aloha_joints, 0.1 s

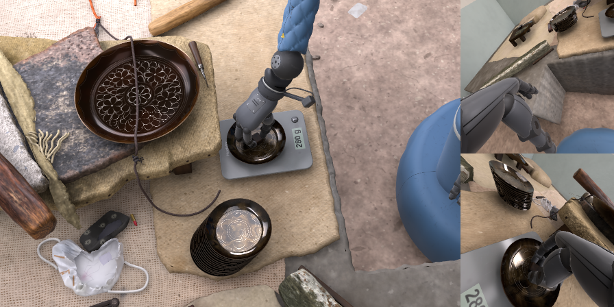R joints 18 62 -49 80 6 -25 81, 453 -507 40, 0 0 -100, 95 -31 0, 16, tips 16 28 124, 25 60 125, 6 61 125, -13 42 57. L joints 11 7 -72 106 -32 -88 70, 285 -43 111, -7 0 -100, -100 0 7, 96, tips 17 13 122, 29 -106 123, 6 -107 125, -18 -107 121. Torso joints 195. Camera 1073 64 1420, -34 -37 -86, -63 77 -8
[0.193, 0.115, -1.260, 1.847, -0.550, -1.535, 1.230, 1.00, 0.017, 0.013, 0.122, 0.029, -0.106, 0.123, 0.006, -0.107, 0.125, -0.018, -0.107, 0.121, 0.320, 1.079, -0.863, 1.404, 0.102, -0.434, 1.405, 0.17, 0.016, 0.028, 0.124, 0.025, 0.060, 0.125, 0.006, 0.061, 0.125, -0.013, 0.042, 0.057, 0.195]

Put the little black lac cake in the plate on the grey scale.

[0.193, 0.114, -1.260, 1.846, -0.550, -1.535, 1.230, 1.00, 0.017, 0.013, 0.122, 0.029, -0.106, 0.123, 0.006, -0.107, 0.125, -0.018, -0.107, 0.121, 0.317, 1.077, -0.861, 1.401, 0.099, -0.433, 1.407, 0.02, 0.018, 0.039, 0.121, 0.024, 0.054, 0.123, 0.006, 0.056, 0.123, -0.013, 0.042, 0.058, 0.195]
